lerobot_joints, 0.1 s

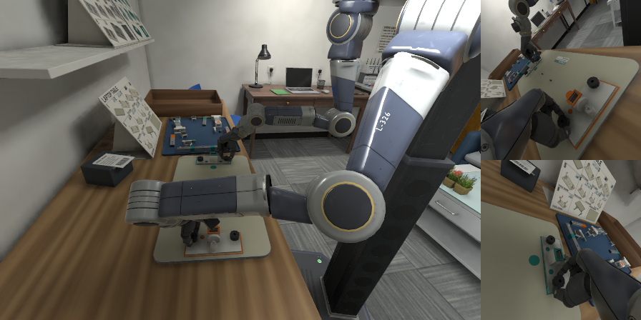R joints 45 -6 -50 92 -25 -56 36, 448 -201 832, 0 0 -100, 91 -42 0, 9, tips 14 30 124, 16 64 125, 7 45 63, -10 43 56, -22 42 51. L joints 42 41 -60 50 73 -83 -105, 474 221 832, 0 -1 -100, 15 99 -1, 10, tips 16 -29 124, 16 -63 126, 7 -45 63, -11 -43 56, -22 -42 51. Torso joints 709. Base. Camera 339 600 1298, 5 -86 -51, -99 -9 5
{"right_j1.pos": 45.4, "right_j2.pos": -6.3, "right_j3.pos": -49.5, "right_j4.pos": 91.8, "right_j5.pos": -25.3, "right_j6.pos": -56.1, "right_j7.pos": 35.7, "right_grip.pos": 10, "right_thumb_x.pos": 14.2, "right_thumb_y.pos": 30.1, "right_thumb_z.pos": 124.0, "right_index_x.pos": 15.8, "right_index_y.pos": 64.4, "right_index_z.pos": 125.2, "right_middle_x.pos": 6.9, "right_middle_y.pos": 44.7, "right_middle_z.pos": 63.0, "right_ring_x.pos": -10.3, "right_ring_y.pos": 43.0, "right_ring_z.pos": 56.0, "right_little_x.pos": -21.9, "right_little_y.pos": 41.7, "right_little_z.pos": 51.0, "left_j1.pos": 42.1, "left_j2.pos": 40.6, "left_j3.pos": -59.9, "left_j4.pos": 50.0, "left_j5.pos": 72.8, "left_j6.pos": -83.4, "left_j7.pos": -104.7, "left_grip.pos": 11, "left_thumb_x.pos": 16.1, "left_thumb_y.pos": -28.8, "left_thumb_z.pos": 124.2, "left_index_x.pos": 15.5, "left_index_y.pos": -63.3, "left_index_z.pos": 125.8, "left_middle_x.pos": 6.5, "left_middle_y.pos": -44.9, "left_middle_z.pos": 62.8, "left_ring_x.pos": -10.5, "left_ring_y.pos": -42.9, "left_ring_z.pos": 56.3, "left_little_x.pos": -22.2, "left_little_y.pos": -41.9, "left_little_z.pos": 51.5, "t1.pos": 708.7, "forward.pos": 0.0, "left.pos": 0.0, "turn_left.pos": 0.0}

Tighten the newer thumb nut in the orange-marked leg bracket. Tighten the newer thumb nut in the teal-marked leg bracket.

{"right_j1.pos": 45.1, "right_j2.pos": -5.9, "right_j3.pos": -50.7, "right_j4.pos": 91.4, "right_j5.pos": -27.6, "right_j6.pos": -57.6, "right_j7.pos": 40.5, "right_grip.pos": 10, "right_thumb_x.pos": 14.2, "right_thumb_y.pos": 29.1, "right_thumb_z.pos": 124.0, "right_index_x.pos": 15.8, "right_index_y.pos": 65.4, "right_index_z.pos": 125.2, "right_middle_x.pos": 6.9, "right_middle_y.pos": 44.8, "right_middle_z.pos": 63.0, "right_ring_x.pos": -10.7, "right_ring_y.pos": 42.8, "right_ring_z.pos": 55.4, "right_little_x.pos": -21.5, "right_little_y.pos": 41.7, "right_little_z.pos": 51.0, "left_j1.pos": 40.7, "left_j2.pos": 41.8, "left_j3.pos": -60.1, "left_j4.pos": 48.3, "left_j5.pos": 73.1, "left_j6.pos": -84.5, "left_j7.pos": -106.6, "left_grip.pos": 11, "left_thumb_x.pos": 16.0, "left_thumb_y.pos": -27.8, "left_thumb_z.pos": 124.2, "left_index_x.pos": 15.5, "left_index_y.pos": -64.3, "left_index_z.pos": 125.8, "left_middle_x.pos": 6.5, "left_middle_y.pos": -44.9, "left_middle_z.pos": 64.1, "left_ring_x.pos": -10.7, "left_ring_y.pos": -43.1, "left_ring_z.pos": 56.0, "left_little_x.pos": -21.8, "left_little_y.pos": -42.0, "left_little_z.pos": 51.6, "t1.pos": 708.7, "forward.pos": 0.0, "left.pos": 0.2, "turn_left.pos": 0.0}
